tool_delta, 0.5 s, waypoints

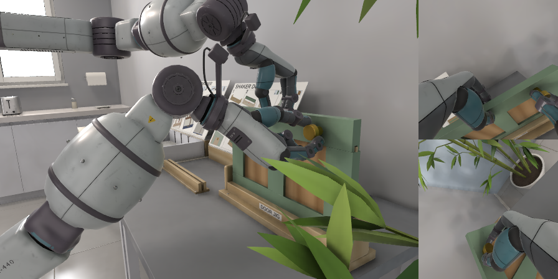R 180 100 504, 88 0 47, 28 81 -52, 11, tips 19 37 153, 23 80 155, 9 56 78. L 153 85 641, 4 100 -2, -88 3 -47, 14, tips 22 -39 153, 30 -73 155, 5 -75 154. Base. Camera 342, -1 21 98, 100 4 0

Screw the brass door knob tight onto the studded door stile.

R500500500500500508489t509525492i504476492m500500500 L500500499500500500486t502478493i499516494m500506497 B500500500
